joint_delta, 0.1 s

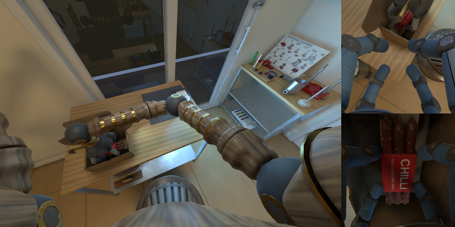R joints -16 66 -87 97 58 -96 140, 395 325 64, 14 3 -99, 86 -50 10, 79, tips 0 -50 179, 51 2 179, 3 49 179, -50 -2 178. L joints 26 111 100 132 -115 -111 -66, 247 526 311, 50 -50 -71, -15 -85 50, 50, tips 0 35 179, 35 0 179, 0 -35 179, -34 0 178. Torso joints 321. Base. Camera 108 -5 756, 58 -8 -81, -13 -99 0

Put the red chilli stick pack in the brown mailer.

R501502504505503495502504t500499500i501499500m499501500r497501500 L500500500500500500500499t500500500i500500500m500500500r500500500 B500500500
